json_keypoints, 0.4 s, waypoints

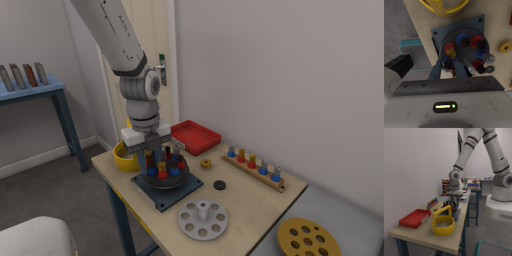R 377 248 885, 1 0 -100, 100 1 1, 31. Base. Camera 227 -193 1243, 47 74 -47, 84 -54 -1
{"arm": {"points": [376.5, 248.4, 1005.3, 351.5, 248.1, 885.1, 402.9, 248.6, 885.4]}, "base": [0.0, 0.0, 0.000]}

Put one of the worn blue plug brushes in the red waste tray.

{"arm": {"points": [377.1, 247.7, 1004.7, 361.2, 247.6, 884.6, 394.7, 247.9, 884.9]}}
